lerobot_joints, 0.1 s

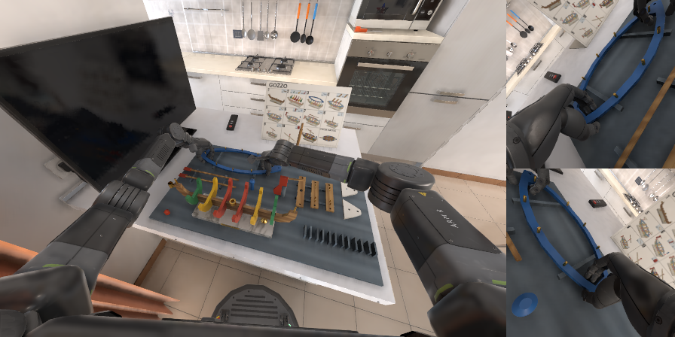R joints 73 19 -92 74 46 -53 55, 591 -29 918, 0 0 -100, 97 26 0, 23, tips 15 28 125, 24 66 126, 7 66 125, -10 40 66, -22 39 59. L joints 57 23 -32 43 62 -62 -41, 654 259 917, 0 0 -100, -78 62 0, 24, tips 15 -27 124, 24 -66 125, 6 -66 125, -10 -40 66, -22 -39 60. Torso joints 393. Base. Head 3 47. Camera 74 5 1485, 68 3 -73, 5 -100 0
{"right_j1.pos": 72.7, "right_j2.pos": 18.6, "right_j3.pos": -91.9, "right_j4.pos": 73.5, "right_j5.pos": 45.9, "right_j6.pos": -52.8, "right_j7.pos": 55.0, "right_grip.pos": 24, "right_thumb_x.pos": 14.6, "right_thumb_y.pos": 28.3, "right_thumb_z.pos": 124.5, "right_index_x.pos": 24.2, "right_index_y.pos": 65.6, "right_index_z.pos": 126.0, "right_middle_x.pos": 6.6, "right_middle_y.pos": 66.3, "right_middle_z.pos": 125.5, "right_ring_x.pos": -9.9, "right_ring_y.pos": 39.8, "right_ring_z.pos": 65.9, "right_little_x.pos": -21.6, "right_little_y.pos": 39.1, "right_little_z.pos": 59.5, "left_j1.pos": 56.6, "left_j2.pos": 22.7, "left_j3.pos": -32.2, "left_j4.pos": 43.0, "left_j5.pos": 62.1, "left_j6.pos": -62.0, "left_j7.pos": -41.1, "left_grip.pos": 25, "left_thumb_x.pos": 15.0, "left_thumb_y.pos": -27.0, "left_thumb_z.pos": 124.4, "left_index_x.pos": 23.8, "left_index_y.pos": -66.0, "left_index_z.pos": 125.5, "left_middle_x.pos": 6.4, "left_middle_y.pos": -66.3, "left_middle_z.pos": 125.1, "left_ring_x.pos": -9.9, "left_ring_y.pos": -40.5, "left_ring_z.pos": 66.1, "left_little_x.pos": -21.5, "left_little_y.pos": -39.1, "left_little_z.pos": 60.1, "t1.pos": 393.4, "forward.pos": 0.0, "left.pos": 0.0, "turn_left.pos": 0.0, "pan.pos": 2.8, "tilt.pos": 46.9}

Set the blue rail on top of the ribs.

{"right_j1.pos": 72.7, "right_j2.pos": 18.6, "right_j3.pos": -91.9, "right_j4.pos": 73.5, "right_j5.pos": 45.9, "right_j6.pos": -52.8, "right_j7.pos": 55.0, "right_grip.pos": 12, "right_thumb_x.pos": 15.5, "right_thumb_y.pos": 33.5, "right_thumb_z.pos": 124.5, "right_index_x.pos": 24.2, "right_index_y.pos": 58.6, "right_index_z.pos": 125.0, "right_middle_x.pos": 6.6, "right_middle_y.pos": 61.9, "right_middle_z.pos": 125.4, "right_ring_x.pos": -9.9, "right_ring_y.pos": 39.8, "right_ring_z.pos": 65.9, "right_little_x.pos": -21.4, "right_little_y.pos": 39.1, "right_little_z.pos": 59.5, "left_j1.pos": 56.6, "left_j2.pos": 22.7, "left_j3.pos": -32.2, "left_j4.pos": 42.9, "left_j5.pos": 62.1, "left_j6.pos": -62.0, "left_j7.pos": -41.1, "left_grip.pos": 15, "left_thumb_x.pos": 14.9, "left_thumb_y.pos": -31.5, "left_thumb_z.pos": 124.4, "left_index_x.pos": 23.8, "left_index_y.pos": -61.7, "left_index_z.pos": 125.5, "left_middle_x.pos": 6.3, "left_middle_y.pos": -61.6, "left_middle_z.pos": 125.1, "left_ring_x.pos": -9.9, "left_ring_y.pos": -40.6, "left_ring_z.pos": 66.1, "left_little_x.pos": -20.9, "left_little_y.pos": -39.2, "left_little_z.pos": 60.4, "t1.pos": 393.4, "forward.pos": 0.0, "left.pos": 0.0, "turn_left.pos": 0.0, "pan.pos": 2.8, "tilt.pos": 46.8}
